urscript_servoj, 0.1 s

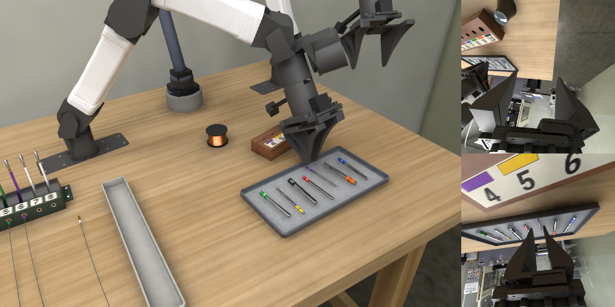R joints 48 40 73 43 114 43, 427 52 883, 54 1 -84, -1 100 1, 20. L joints -16 -17 120 51 68 -34, 328 332 978, 50 -25 -83, 40 91 -4, 75. Camera 832 -387 1309, -69 44 -57, 56 82 -5
servoj([0.8446, 0.6959, 1.2735, 0.7587, 1.9829, 0.7531]) # right
rq_move(187) # right
servoj([-0.2777, -0.3054, 2.1028, 0.8834, 1.1788, -0.5868]) # left
rq_move(0) # left

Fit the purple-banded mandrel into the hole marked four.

servoj([0.8478, 0.6961, 1.3125, 0.7046, 1.9995, 0.7420]) # right
